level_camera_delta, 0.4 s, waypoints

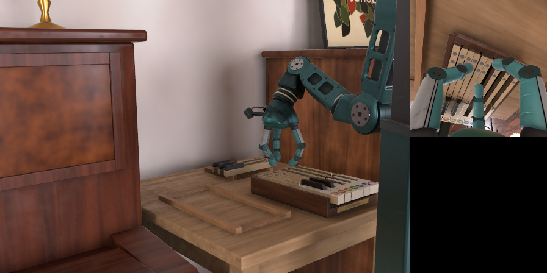R 194 282 1223, 0 100 5, 87 -2 50, 44, tips 0 -20 152, 30 17 153, -31 18 152. Base. Camera 371, 0 17 98, 100 2 0

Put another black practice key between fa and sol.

R482496594493566495501t500500500i500500500m500500500 B500500500
